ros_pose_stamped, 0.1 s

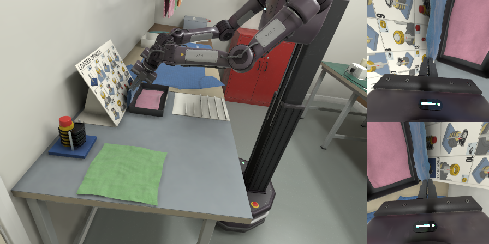R 699 -106 127, 54 0 -84, 84 0 54, 2. L 700 114 127, 53 -1 -85, -85 0 -53, 2. Base. Camera 489 1097 606, -4 -84 -55, -99 -3 12
right_pose: {position: {x: 0.6987, y: -0.1060, z: 0.1275}, orientation: {x: 0.681, y: 0.677, z: 0.197, w: 0.197}}
right_gripper: {position: 0.0024}
left_pose: {position: {x: 0.6998, y: 0.1142, z: 0.1267}, orientation: {x: -0.677, y: 0.682, z: -0.197, w: 0.193}}
left_gripper: {position: 0.0021}
base: {forward: 0.0000, left: 0.0000, turn_left: 0.000}

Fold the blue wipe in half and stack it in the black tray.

right_pose: {position: {x: 0.6818, y: -0.1058, z: 0.1215}, orientation: {x: 0.681, y: 0.677, z: 0.196, w: 0.197}}
right_gripper: {position: 0.0054}
left_pose: {position: {x: 0.6839, y: 0.1141, z: 0.1208}, orientation: {x: -0.678, y: 0.682, z: -0.196, w: 0.193}}
left_gripper: {position: 0.0000}
